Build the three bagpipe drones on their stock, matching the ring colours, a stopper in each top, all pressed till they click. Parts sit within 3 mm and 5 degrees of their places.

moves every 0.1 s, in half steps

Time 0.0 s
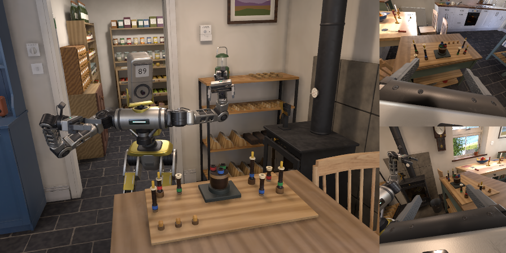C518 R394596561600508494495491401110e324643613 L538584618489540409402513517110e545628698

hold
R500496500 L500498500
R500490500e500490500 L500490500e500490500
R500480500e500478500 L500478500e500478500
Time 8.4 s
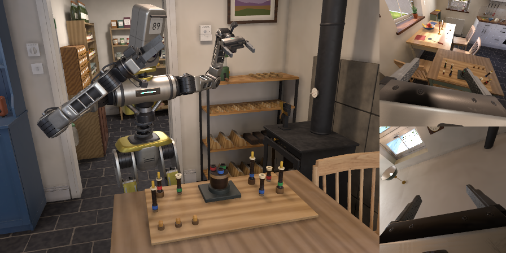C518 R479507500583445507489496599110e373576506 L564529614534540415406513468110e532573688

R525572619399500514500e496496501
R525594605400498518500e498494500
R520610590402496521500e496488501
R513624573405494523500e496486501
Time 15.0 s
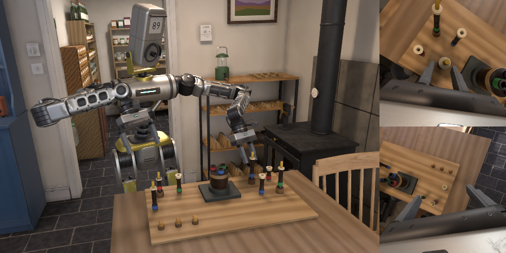C518 R457599495535587465428500430110e368568507 L562638538526587458415500447040e567582631

L511544484
L508530486
L505514491
L502504498
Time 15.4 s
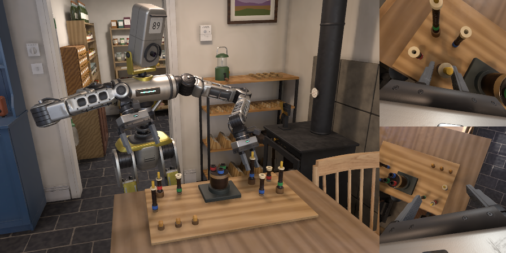C518 R457599495535587465428500430110e368568507 L564643535526587457415500447040e566586628

hold
L500500500500500500460
L500500500
hold
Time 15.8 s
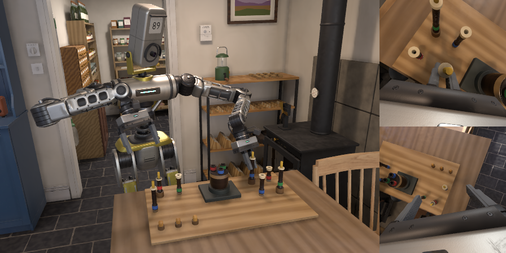C518 R457599495535587465428500430110e368568507 L563644535526587457415500447015e566586628

hold
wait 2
L500486500
L500470500
L500452500
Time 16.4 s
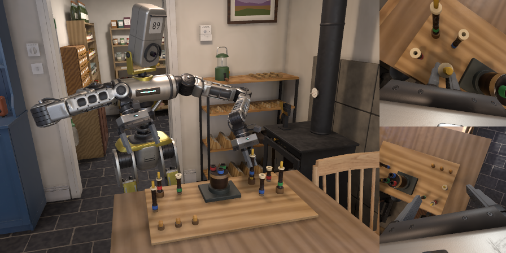C518 R457599495535587465428500430110e368568507 L563639535526587457415500447015e566585628

L495442497
L479438485500506500500
L461438472500512500500
L445438463502516500500e502492453
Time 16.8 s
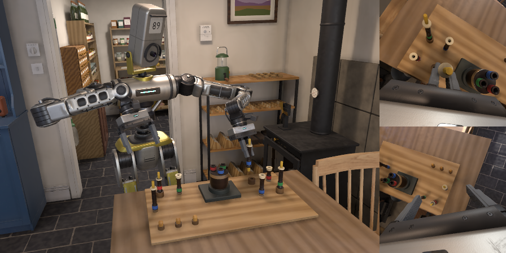C518 R457599495535587465428500430110e368568507 L559628532524587456413500451015e567583625

L433434457500520500500
L427436452500522500500
L424440450500522500500
L424446450500522500500
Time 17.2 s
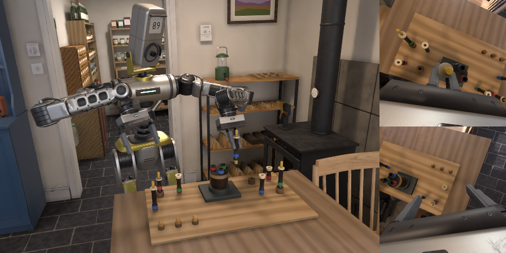C518 R457599495535587465428500430110e368568507 L544614522518587454406500465015e566582611

L426456450500522500500
L433474455500520500500
L445492463498516500500
L466506478498510500500
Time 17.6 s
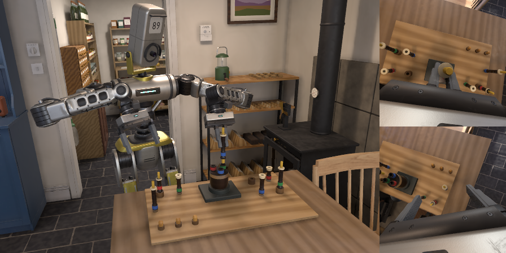C518 R457599495535587465428500430110e368568507 L530608513511587451402500479015e562581597

L484512489500506500500
L493512497
L496508499
hold
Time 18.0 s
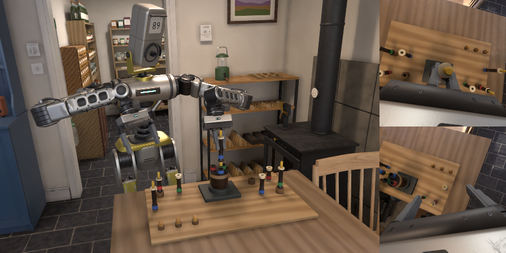C518 R457599495535587465428500430110e368568507 L527610511509587451402500482015e561582595

hold
hold
L502510500
L502518502498500502500
L500522502
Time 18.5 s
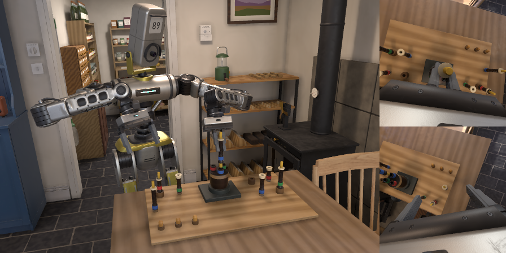C518 R457599495535587465428500430110e368568507 L527612511509587451402500482015e561584596

L500520500
L500524500
L500526500
L500528502502500500500
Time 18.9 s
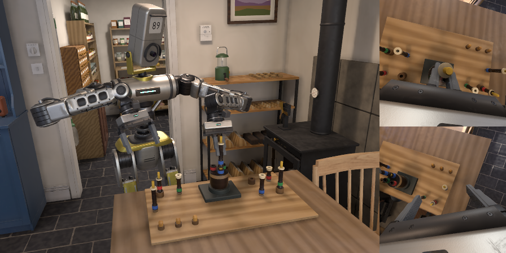C518 R457599495535587465428500430110e368568507 L527617511508586450402499482015e561586597

L501530504504500499500
L499534506506500501500
L499536508508500501500
L499532508
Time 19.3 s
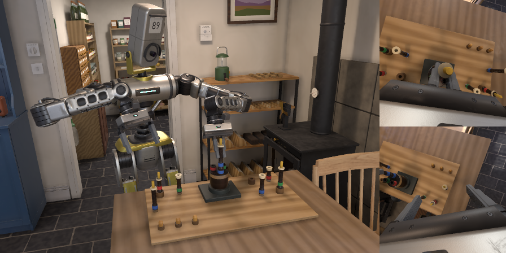C518 R457599495535587464428500430110e368568507 L527619511509586450402500482015e561587598

hold
hold
R502514498500500500460 L501528506
R502528498500500500460 L501522504
R502548500500500500460 L501518504506500501500
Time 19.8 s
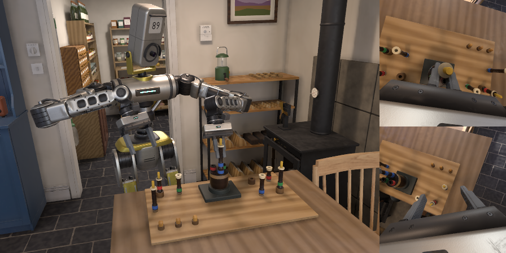C518 R457602495535587464428500430069e368569507 L527619511509586450402500482015e561587598

R502566500498500500470 L501514504504500501500
R502584500 L500512502
R504596499 L500510502
R505602495
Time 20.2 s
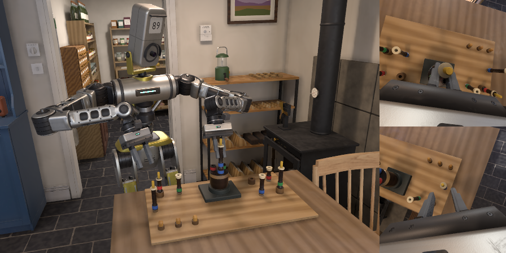C518 R458619495535586464428500430039e367577509 L527619511509586450402499482015e561587598

R508602490 L500510502502500500514
R516592485
R519580480
R519566478
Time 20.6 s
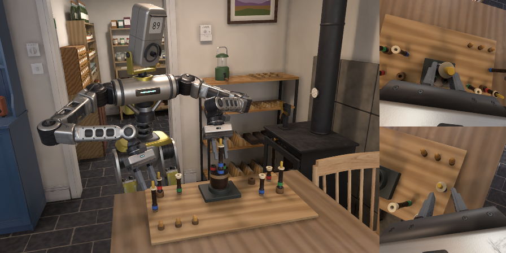C518 R461639492535586464428500430039e369587510 L527620511509587451402500482029e561587598

R517552483
R514538485
R510526490e512506498
R505514495
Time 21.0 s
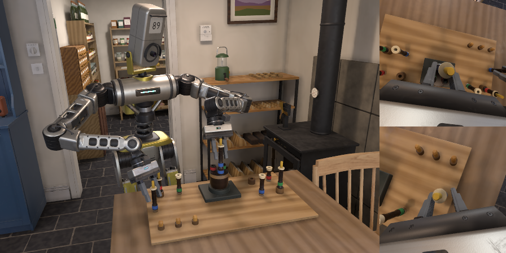C518 R464648489535586464428500430039e373591510 L527620511509587451402500482029e561587598

hold
hold
R498500500500502500460
hold
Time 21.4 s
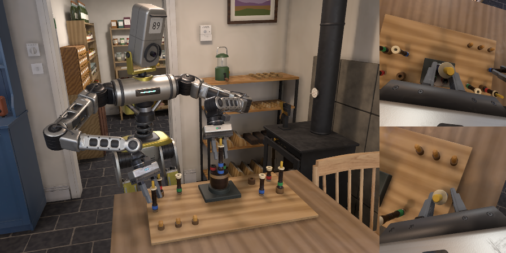C518 R464649488535586464428500430037e373591510 L527620511509587451402500482029e561587598

R500500500500500500500
hold
hold
hold
R500486500 L499490506
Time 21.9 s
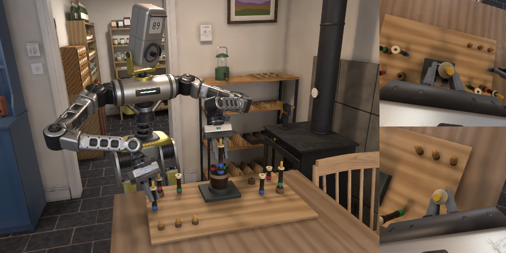C518 R464648488535586464428500430014e373591510 L527620512509587451402500482029e561587598

R500470500 L499476514
R504452501 L498458523
R511442502500498500500 L501450530500498502511e513472514
R530434509500494500500 L524456543500494500500
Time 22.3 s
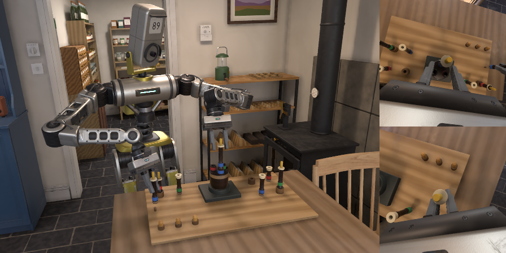C518 R465639489535586464428500430014e373587508 L527612516509587451402499481040e563583600

R550430518500490500500 L551476550500488498500
R563424523500488500500 L575502548498484498500
R567424525500486500500e560462481 L588524537496482501500
R571424524500486500500 L593534522498480498500
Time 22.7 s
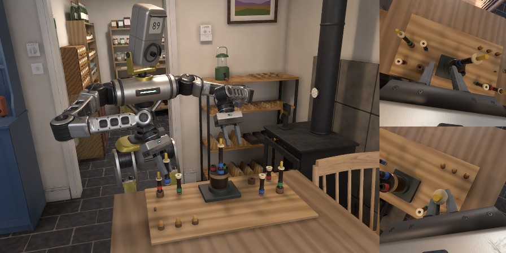C518 R479621494539586467436500423014e384581505 L544612526516586451405500469040e567580614

R571426524500486500500 L597534509498478498500
R574428526500484500500 L597534499498478498500
R578428527500484500500 L598534493496480499500
R580430528500484500500 L597534487496480499500
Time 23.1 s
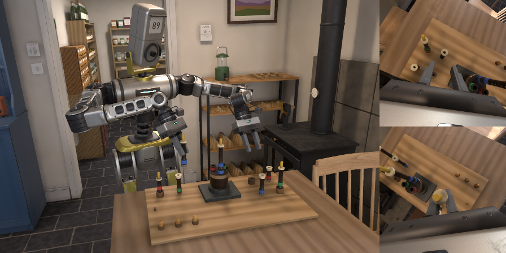C518 R493608499541587472444500417014e400573503 L562618526523585452410500456040e567581622

R580432528500484498500 L593530484498482498500
R580436528500484500500 L578526482497484496500
R580438528500484500500 L562522485497486496500
R580438528500484498500 L543516490498490498500
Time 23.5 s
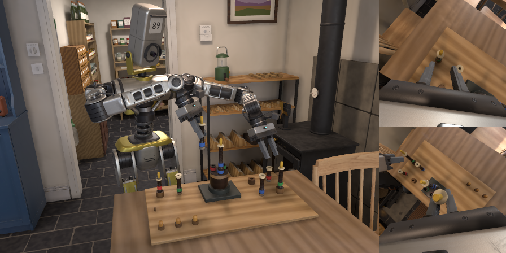C518 R513592506544587478456500410014e417565507 L581625523531583454417500445040e567583620

R578440529500484498500 L525508493
R569450524500486498500 L513504496500498500500
R558462520498490500500 L506502497500498500500
R539484513500494500500 L502500500
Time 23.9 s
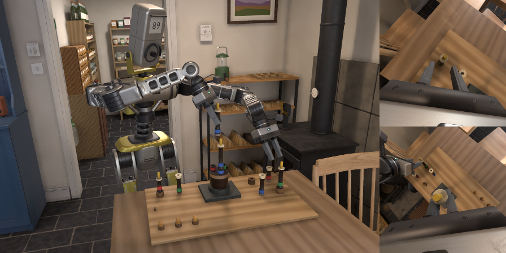C518 R526583511546587481464499407015e432557514 L584626522531583454418500443040e567584619

R519502507500496498500
R508508501
R504504499
L500500500
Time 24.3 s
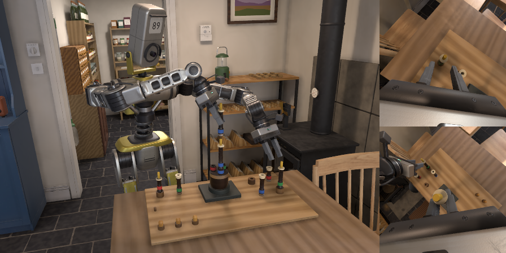C518 R529583512547586482465500406015e434558515 L584626522532583454418500443040e567583619

hold
hold
R498510500
R498520502
R498526500
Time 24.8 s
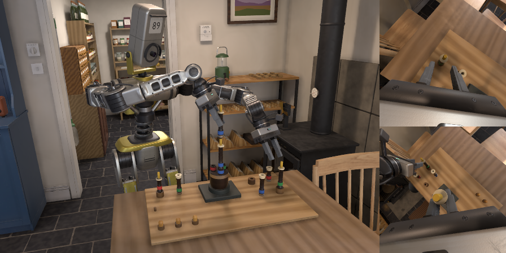C518 R529585512547586482465500406015e434559515 L584626522532583454418500443040e567584619

R498524500
R500526500
R500528500
R498530500502500502500
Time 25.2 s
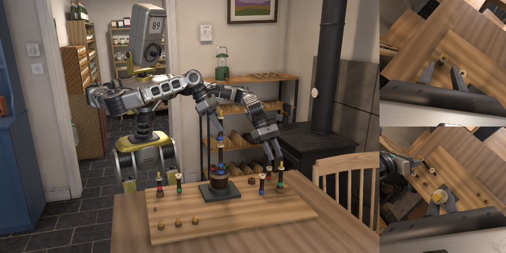C518 R528591512548586482465500406015e433562514 L584626522532583454418500443040e567583619

R498532500503500504500
R498538500503500506500
R498536500503500508500
R496530501
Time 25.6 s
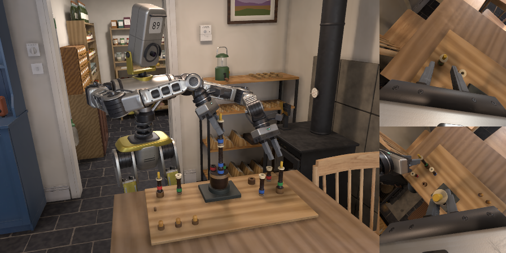C518 R528593512548586482465500406015e433563514 L584625522532583454418500443040e567583619

hold
R498532498
hold
R498530498 L502504498
R498526498 L505516493
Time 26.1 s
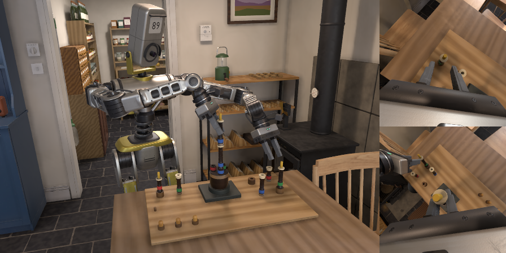C518 R528593512548586482465500406015e432563514 L583626522532583454418500443040e567584619

R498522498503500506500 L506530489
R498518498 L509548484
R498514498501500504500 L515560479
R500512500 L516560477e492518475
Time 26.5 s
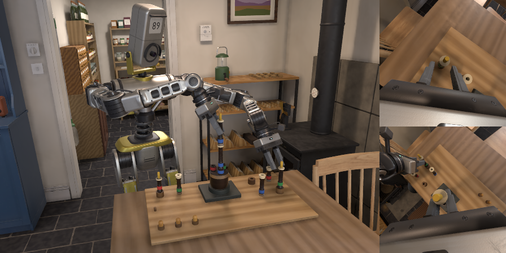C518 R528593512548586482465500406015e432563514 L586637518531583454418500443040e565587616

R500510498 L514554477e492514475
L513540479
L509528484
L506514491
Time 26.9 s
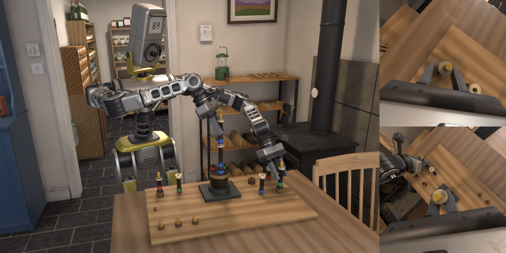C518 R528593512548586482465500406015e432563514 L588644515532583454418500443040e564590611

hold
hold
R498510500500500502514 L500500500500500500460
hold
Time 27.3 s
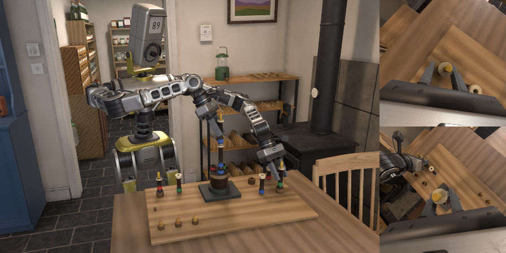C518 R528594512547586483465500406029e432563514 L588645514532583454418500443022e563590611

hold
hold
hold
hold
R494488501 L500486500
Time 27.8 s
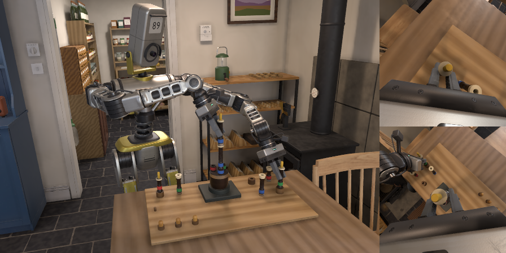C518 R528594512547587483465500406029e432564514 L588645515532583454418500443015e563590611

R485472505 L500470500
R473452509 L498452502
R460446513500498500511 L491442504500502500500
R439474511500494500500 L470444511500506500500
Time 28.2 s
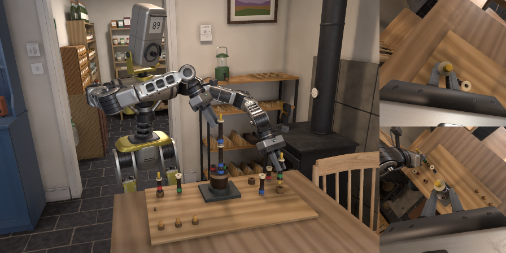C518 R521585514547586483466500406040e428559512 L587634515531583454417500444015e565587612

R418518508500492500500 L445452520500510500500
R409550504500490498500 L422458528500514500500
R411564504502488498500 L411458534500516500500
R413572503502488498500 L405460535500518500500
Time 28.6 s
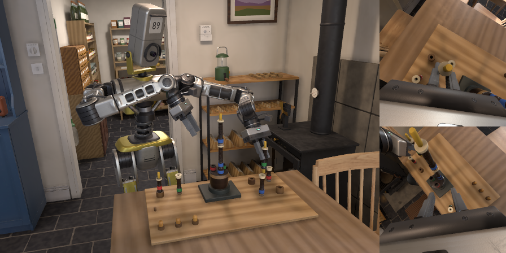C518 R505593515550586486473500404040e410567505 L572625521527583451413500451015e567584619

R415572503500488498500 L404460529500518502500
R415572503500488498500 L402460521500518502500
R415570503500488498500 L401458514500520502500
R415570503500488498500 L400458499500520500500
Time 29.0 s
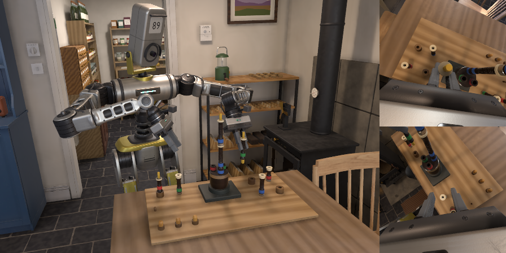C518 R484610515553584490482500402040e388577504 L549615526519583447406500466015e567582621

R415570503500488498500 L404460487502518500500e497496448
R415570501500488500500 L417470478502514500500
R417568501500488500500 L435480477500512500500
R427560503500490498500 L459496485
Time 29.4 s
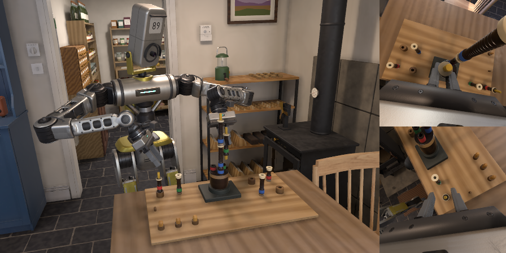C518 R468624515554584494490500400040e366584510 L534610522514583446403500475015e566582609

R440550503500492498500 L481508493500504502500
R458534501500494500500 L491510495
R476520500500496500500 L495508497
R488510500
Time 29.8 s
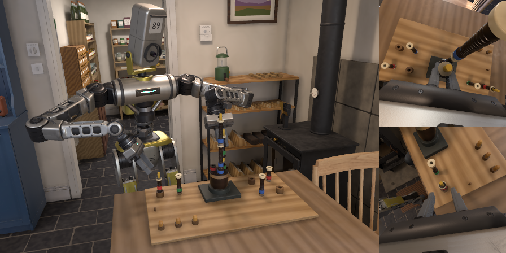C518 R458632516555583497495500400040e355584516 L531611520513583446403500477015e565583607

R494506501
hold
hold
R500500500
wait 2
L500508500498500498500
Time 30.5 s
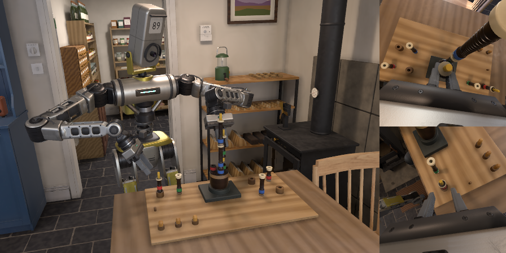C518 R457632516555583497495499400040e354585516 L531611520513583446403499477015e565583607

L500518502
L500522502498500498500
L500522500
L498524500
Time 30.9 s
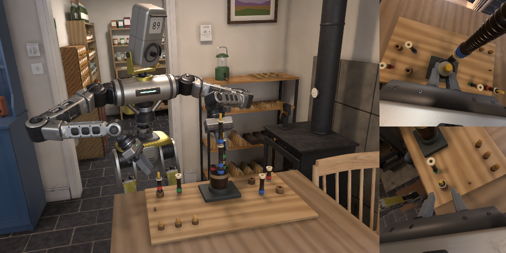C518 R457632516555583497495499400040e354585516 L531616521513582444403500477015e565585608

L500526502
L500528502502500502500
L501530504504500501500
L499532506508500501500
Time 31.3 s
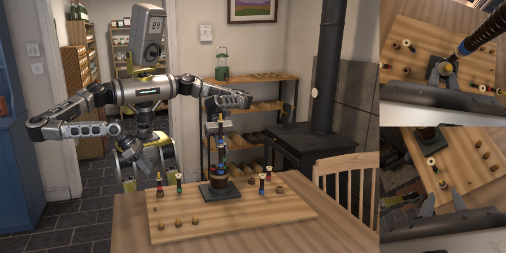C518 R457632516555583497495499400040e354584516 L530619521513582444403500477015e564586609

L499536508
L499532508
hold
L499532508511500502500
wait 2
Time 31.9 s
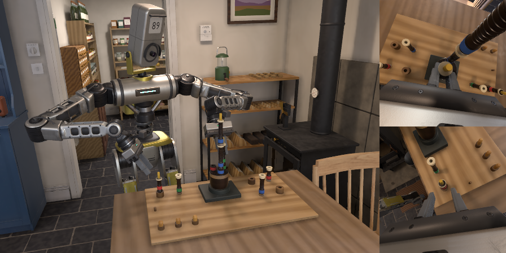C518 R457632516555583497495499400040e354585516 L530620521513582444403500477015e564587609

R504510497 L499526506508500501500
R510520498502500500500 L501522506506500501500
R514534500 L501518504
R518546497 L501514504504500501500
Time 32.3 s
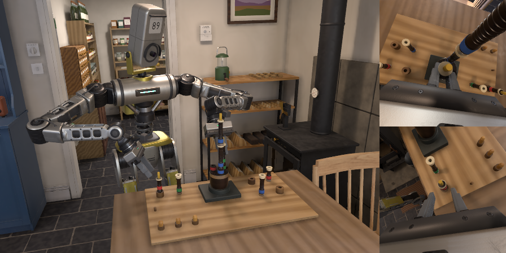C518 R458636516556583497495500400040e356587516 L530620521513582444403500477015e564587609

R522552498 L500510502
R524552498
R524546500
R522540498e524518496 L500510502502500500514
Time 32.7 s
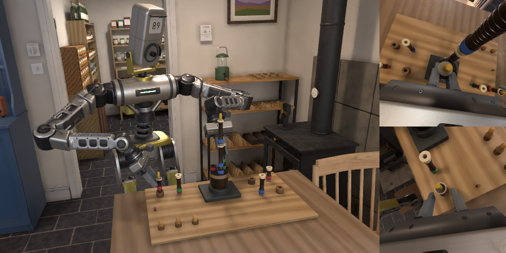C518 R463647516556583498495501400040e361593516 L530620521513582444403500477015e564587609

R518530499e520512497
R514520500e514510498
R506510499
hold
